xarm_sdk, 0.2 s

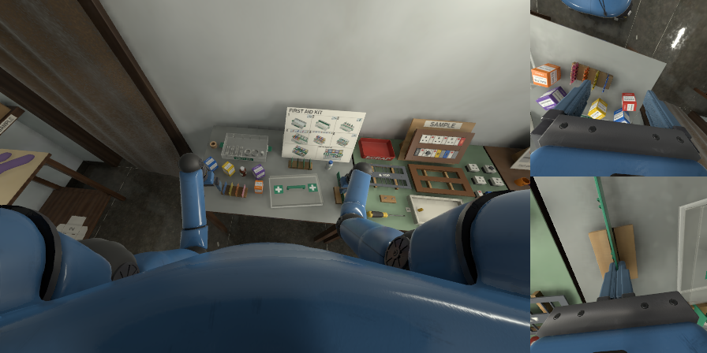R 466 -440 42, 0 0 -100, 7 100 0, 3. L 435 247 196, 4 1 -100, 0 100 1, 94. Base. Camera 94 -2 938, 47 -1 -88, -3 -100 0
right.set_servo_cartesian([465.7, -440.1, 41.9, 180.0, -0.2, 176.2])
right.set_gripper_position(31)
left.set_servo_cartesian([435.5, 246.5, 195.7, 179.6, 2.2, 180.0])
left.set_gripper_position(850)
base.move(0.0, 0.0, 0.0)

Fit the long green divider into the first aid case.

right.set_servo_cartesian([465.7, -440.0, 41.9, 180.0, -0.1, 176.2])
right.set_gripper_position(0)
left.set_servo_cartesian([435.5, 246.6, 195.7, 179.6, 2.2, 180.0])
